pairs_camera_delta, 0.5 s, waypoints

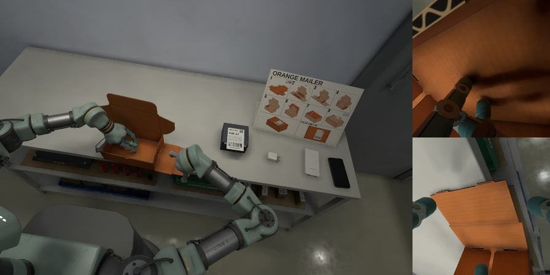R -91 109 983, -20 18 96, -88 40 -26, 108, tips 0 -62 147, 55 31 147, -53 30 147. L -336 43 1054, 37 54 76, -92 10 38, 34, tips 0 -34 130, 14 -13 156, -20 -8 154. Base. Camera 1754, 9 -54 -84

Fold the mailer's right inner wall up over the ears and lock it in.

R: position x=+1 y=+15 z=+56 rotation rx=+2.4 ry=-0.8 rz=+2.0 grip=-12 thumb thumb_x=+0 thumb_y=+5 thumb_z=+0 index index_x=-8 index_y=-5 index_z=+0 middle middle_x=+8 middle_y=-5 middle_z=+0 | L: position x=-3 y=+7 z=+11 rotation rx=-1.0 ry=-1.3 rz=+0.4 grip=+5 thumb thumb_x=+0 thumb_y=+1 thumb_z=+1 index index_x=-1 index_y=+1 index_z=-1 middle middle_x=-11 middle_y=+8 middle_z=+2 | base forward=+0 left=+0 turn_left=+0.0
